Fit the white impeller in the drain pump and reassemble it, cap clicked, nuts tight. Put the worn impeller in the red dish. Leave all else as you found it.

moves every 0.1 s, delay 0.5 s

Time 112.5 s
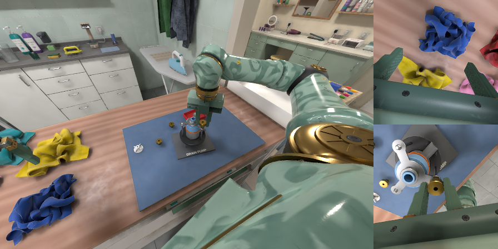C546 R513588331500600500599500484027e584546332 L382583278500600500423500436110e377531207 E460546

R501501499500443499500
R501501499500443499500
R501501500500444500500
R501501500500444499500
R501501500500443499500
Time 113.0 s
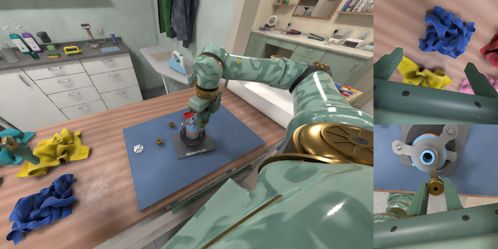C546 R513588331499600500564500576027e585544332 L382583278500600500423500436110e377531207 E460546

R501500500500443500500
R501500500500443500500
R501500500500443499500e499494501
R501500500500444500500
R501500500500444500500
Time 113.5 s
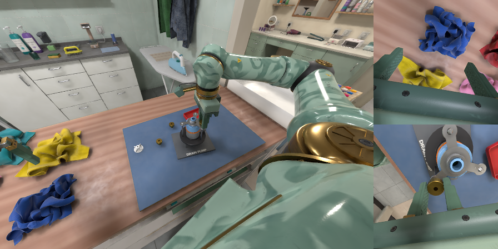C546 R513588331500600500467500594027e585543332 L382583279500600500423500436110e377531207 E460546

R501500500500444500500
R501500500500448500500
R500500500500468499500
R500500500500488500500
R500500500500498500500
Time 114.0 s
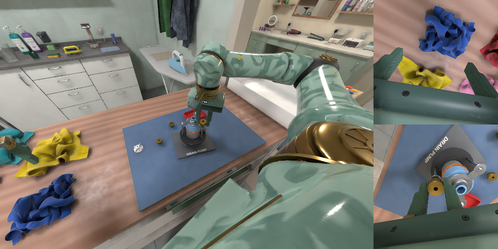C546 R513587330499600500402499519027e586540331 L382582278500600500423500436110e377530207 E460546

hold
R501500500500501500510
R501501500500501500508
R500501500500504500500
R500500499500523500500
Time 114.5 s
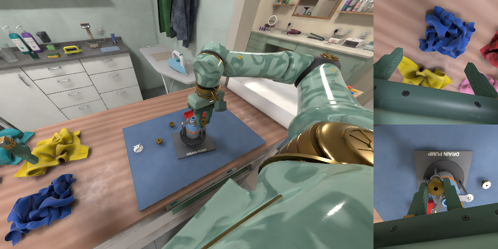C546 R513587330499600500413499450027e586539331 L382582278500600500423500436110e377530207 E460546

R500500499500544500500
R500500500500553500500
R500499500500555500500
R500499500501556500500
R501500499500555500500e501499499
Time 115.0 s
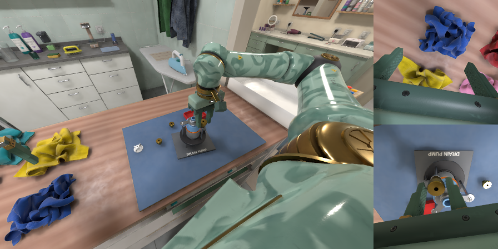C546 R513588330500600500412499452035e586539331 L382582278500600500423500436110e377530207 E460546

R501500499500555500500
R500499499500556500500
R500500500500555500500
R500500500500555500500
R500499499500555500500
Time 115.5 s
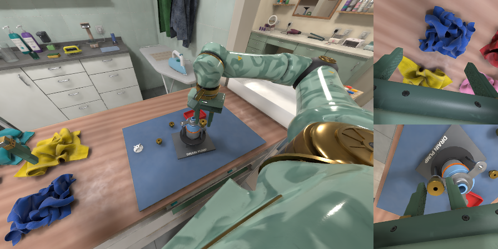C546 R513588330500600500409500542035e585541331 L382582278500600500423500436110e377530207 E460546

R500499499501555500500
R501500500501555500500
R500500500500555500500
R500499500500555500500
R500499499500555500500
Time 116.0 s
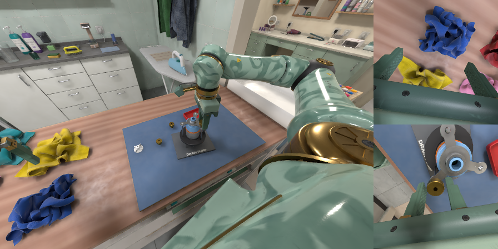C546 R513588331500600499491501600035e585543331 L382583278500600500423500436110e377531207 E460546

R501500499500555500500
R501500500500556500500
R500499500500555500500e501500500
R500499499500556500500
R500499499501556500500
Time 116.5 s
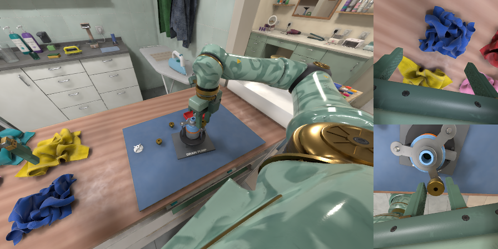C546 R513588331500600500581500559035e585545332 L382583278500600500423500436110e377531207 E460546

R500500499500551500465
R500500500500532500500
R501501500500508500500
R501501500500479500500
R501501500500456499500
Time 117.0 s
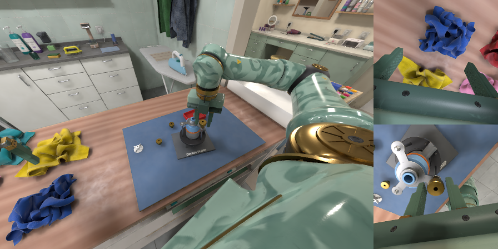C546 R513588331499600500592500460035e585546332 L382583278500600500423500436110e377531207 E460546

R501501500500446500500
R501501500500443500500
R501501500500443499500
R501501500500443499500
R501500500500443499500
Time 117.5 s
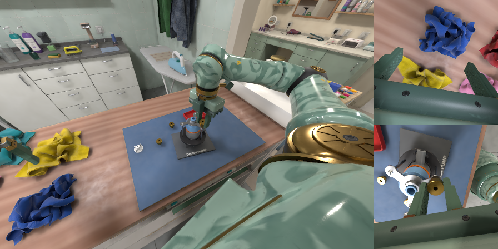C546 R513588331500600500572500430027e584547332 L382583278500600500423500436110e377531207 E460546

R501500500500444499500
R500500500500444499500
R500500500500444499500
R500500500500444500500
R500500500500444500500
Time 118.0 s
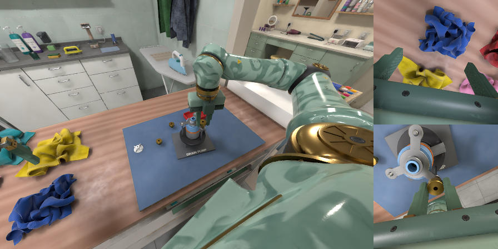C546 R513588331499600500597501525027e585545332 L382583278500600500423500436110e377531207 E460546

R500500500500445500500
R500500499500445500500
R500500499500445500500
R500500499500444500500
R500500499500445500500
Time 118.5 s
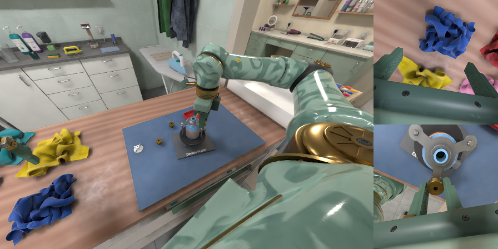C546 R513588331500600499527501596027e585543332 L382583278500600500423500436110e377531207 E460546

R500500499500445500500
R500500499500445500500e500494500
R500500499500445500500
R501500499500444500500
R501500499500448500510
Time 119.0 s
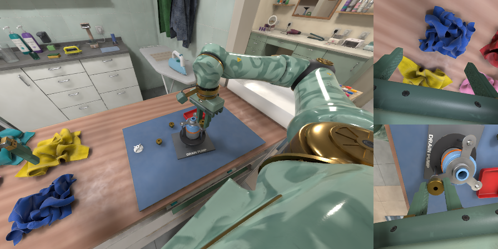C546 R513588331500600500430500572027e585542331 L382583278500600500423500436110e377531207 E460546

R501500499500468500508
R500501499500492500500
R500500500500521500500
R500500500500544500500
R500500500500554500500
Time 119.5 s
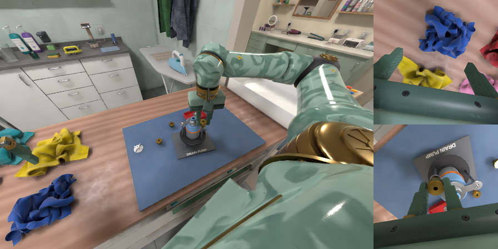C546 R513587330500600500403500477027e586539331 L382582278500600500423500436110e377531207 E460546

R500499500500556500500
R500499500500556500500
R500500499500556500500
R501500499500556500500
R501499499501555500500
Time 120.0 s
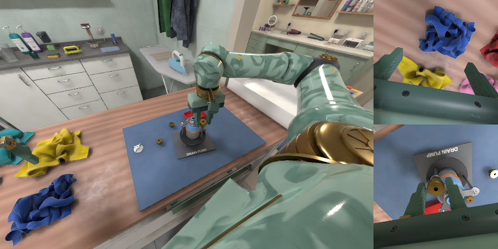C546 R513588330500600500402500481035e586540331 L382582278500600500423500436110e377531207 E460546

R500499500501555500500e500499500
R500500500500555500500
R500500499500556500500
R500500499500556500500
R500499500500555500500
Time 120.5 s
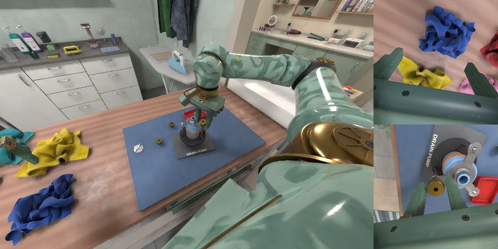C546 R513588330500600499434501575035e585542331 L382582278500600500423500436110e377531207 E460546

R501499500501555500500
R501499500501556500500
R500500499500555500500
R500500499500555500500
R500499500500555500500
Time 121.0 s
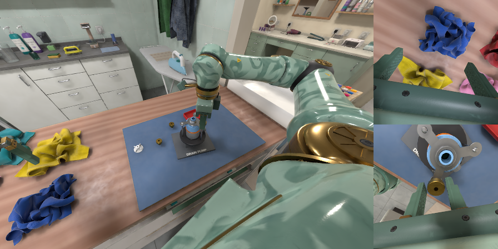C546 R513588330500600499532501595035e585543332 L382583278500600500423500436110e377531207 E460546

R500499500500556500500
R500500499500556500500
R500500499501555500500e501501500
R501499500501551500500
R501499500500532500500
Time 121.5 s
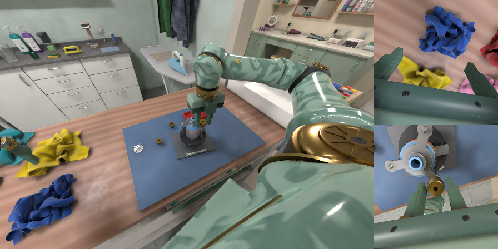C546 R513588330500600500598500522035e585545332 L382583278500600500423500436110e377531207 E460546

R500500499499512500500
hold
hold
R501500500500499500465
R501500500500496500500
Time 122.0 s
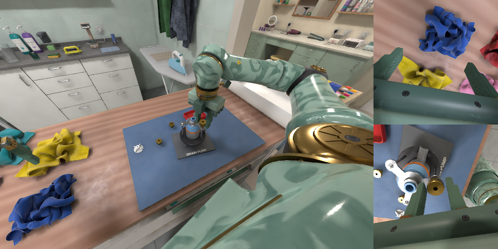C546 R513588331500600500570500428035e584547332 L382583278500600500423500436110e377531207 E460546

R501500499500477500500
R501500499500456500500
R501500499500446500500
R501500499500445500500
R501500499500445500500
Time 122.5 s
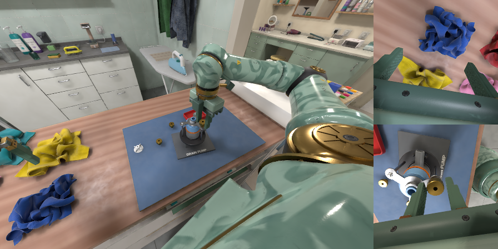C546 R513588331500600500562500421027e584547332 L382583278500600500423500436110e377531207 E460546

R501500499500445500500
R501500499500445500500
R501500499500444500500
R501500499500444500500
R501500499500445500500
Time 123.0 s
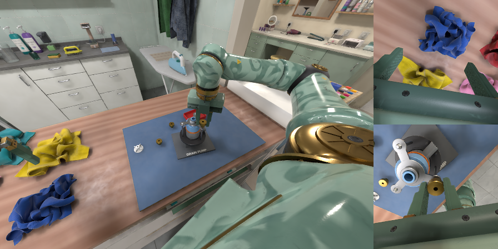C546 R513588331500600500599500485027e585546332 L382583278500600500423500436110e377531207 E460546

R501500499500445500500
R501500499500445500500
R501500499500444500500
R501500499500445500500
R501500499500445500500
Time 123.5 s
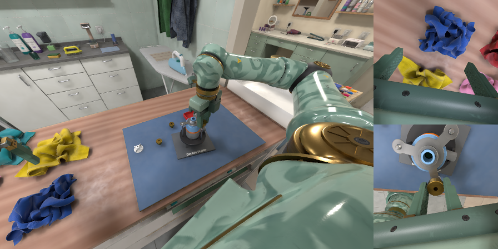C546 R513588331500600500563500577027e585544332 L382583278500600500423500436110e377531207 E460546

R501500499500445500500
R501500499500444499500e501493500
R501500499500444499500
R501500499500444500500
R501500499500445499500
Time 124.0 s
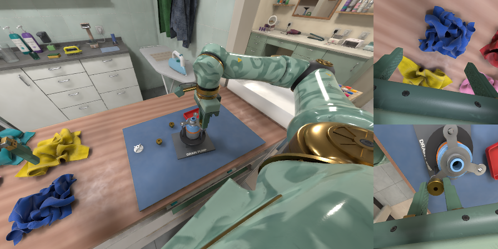C546 R513588331499600500466500594027e585543331 L382583278500600500423500436110e377531207 E460546

R501499499500445499500
R501500499500449500510
R501500499500468500508
R500500500500492499500
R500500500500521499500
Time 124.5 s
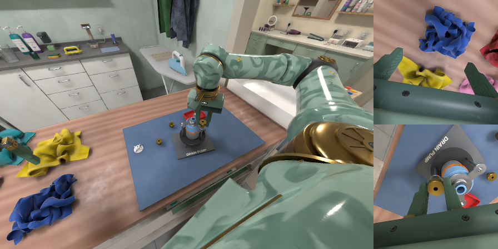C546 R513588331499600500402499518027e586541331 L382583279500600500423500436110e377531207 E460546

R500500500500544500500
R500499500500554500500
R500499500500555500500
R500500500501555500500
R500500499501556500500
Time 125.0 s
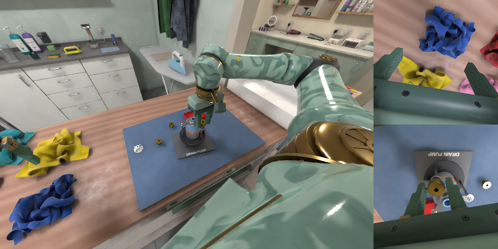C546 R513589331500600500412500452035e585540331 L382583279500600500423500436110e377531207 E460546

R501499499500555500500
R501499499500555500500
R500500500500555500500
R500500500500556500500e501499500
R500499500501556500500
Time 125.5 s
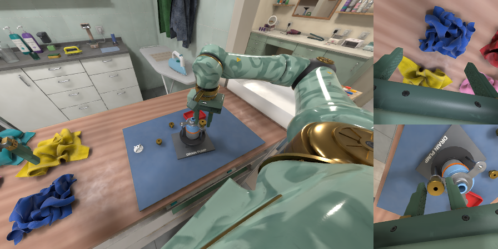C546 R513589331500600500409500542035e585542332 L382583279500600500423500436110e377531207 E460546

R500499499501555500500
R500500499500555500500
R501500500500555500500
R500499500501555500500
R500499499501555500500
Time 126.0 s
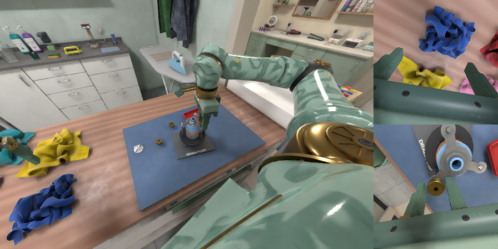C546 R513588331500600499491501600035e585543332 L382583279500600500423500436110e377531207 E460546

R500500499500556500500
R501500500500556500500
R501500500500555500500
R500499499500555500500
R500499499501556500500
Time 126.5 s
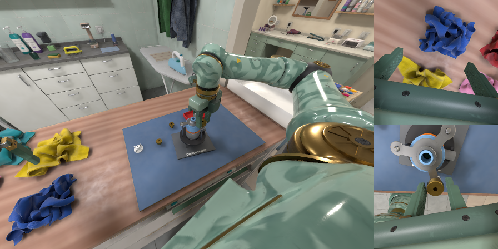C546 R513588331500600500581500559035e584544332 L382583278500600500423500436110e377531207 E460546

R500500500501551500465
R500500500500532500500
R500500500500508500500
R500500499500479500500
R500500499500456500500
